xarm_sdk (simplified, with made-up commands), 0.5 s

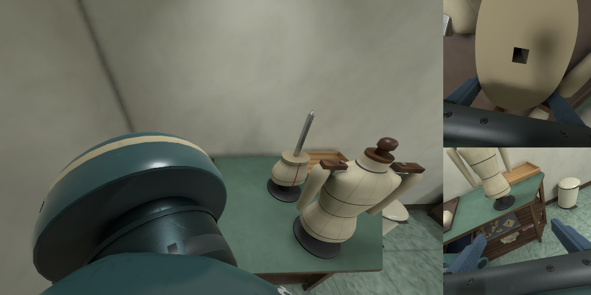R 319 -315 975, 57 71 -42, 75 -66 -9, 110. L 78 604 820, -1 0 -100, -99 14 1, 101. Base. Head 61 37. Camera 72 76 1374, 39 70 -60, 87 -49 0
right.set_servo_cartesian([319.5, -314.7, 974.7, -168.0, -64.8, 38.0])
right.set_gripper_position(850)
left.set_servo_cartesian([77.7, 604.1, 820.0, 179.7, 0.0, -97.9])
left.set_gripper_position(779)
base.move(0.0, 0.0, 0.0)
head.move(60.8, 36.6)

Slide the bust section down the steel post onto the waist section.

right.set_servo_cartesian([319.6, -314.8, 975.0, -168.1, -64.8, 38.0])
left.set_servo_cartesian([86.5, 629.6, 820.2, 179.7, 0.0, -77.2])
left.set_gripper_position(705)
